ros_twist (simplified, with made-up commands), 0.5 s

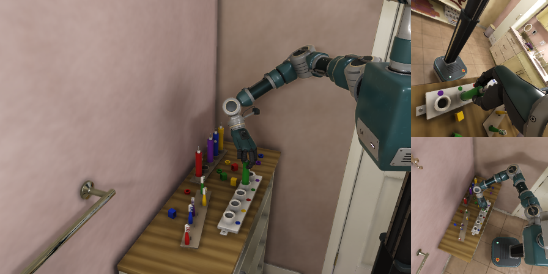R 355 -364 990, 0 0 -100, -47 88 0, 19, tips 15 29 124, 24 61 125, 7 64 125, -10 43 56, -22 42 51. Base. Camera 489 792 1703, 2 -89 -46, -100 -3 1

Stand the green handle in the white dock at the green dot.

twist: {linear: {x: 0.000, y: 0.001, z: 0.024}, angular: {x: 0.00, y: 0.00, z: 0.00}}
gripper: {position: 0.025}
thumb: {thumb_x: -0.003, thumb_y: -0.043, thumb_z: 0.011}
index: {index_x: 0.003, index_y: 0.025, index_z: 0.006}
middle: {middle_x: 0.002, middle_y: 0.024, middle_z: 0.007}
ring: {ring_x: 0.000, ring_y: 0.000, ring_z: 0.000}
little: {little_x: 0.000, little_y: 0.000, little_z: 0.000}
cmd_vel: {linear: {x: 0.000, y: 0.000}, angular: {z: 0.000}}
